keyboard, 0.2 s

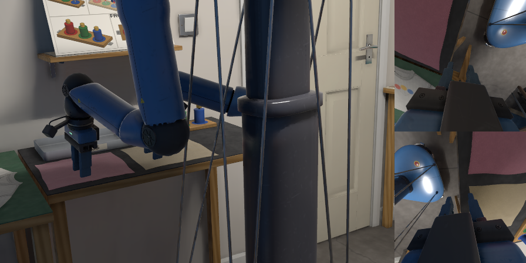R -148 407 1350, -10 98 14, -59 -17 79, 38. L -326 406 1222, -11 98 14, 59 18 -79, 34. Base. Camera 474, -1 25 97, 100 5 0

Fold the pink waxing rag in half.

B 13 35 -2.7
